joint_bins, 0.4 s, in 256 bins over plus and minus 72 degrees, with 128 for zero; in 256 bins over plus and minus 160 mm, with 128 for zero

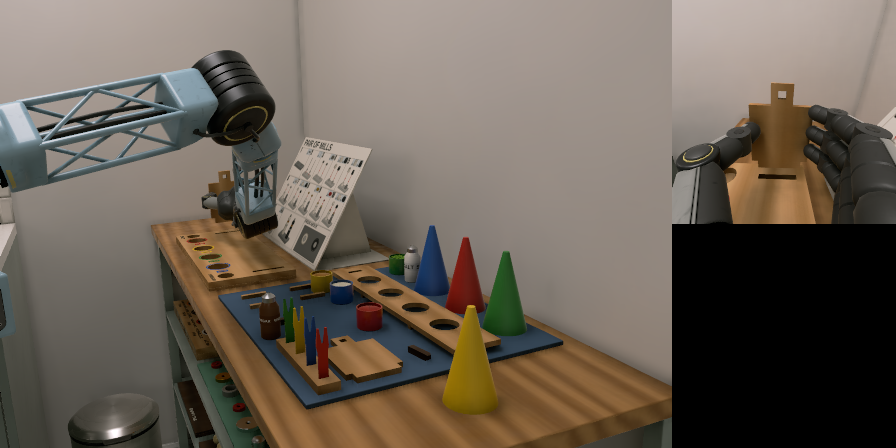R joints 15 76 47 82 96 41 -76, 914 428 128, 42 91 3, 91 -42 1, 61, tips 0 -44 176, 30 40 178, 0 40 178, -30 41 178. Torso joints 525. Base. Camera -74 -921 411, 70 68 -22, 69 -72 -4

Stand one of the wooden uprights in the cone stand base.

127 131 127 126 128 129 127 78 128 128 128 128 128 128 128 128 128 128 128 128 128 128 128 128
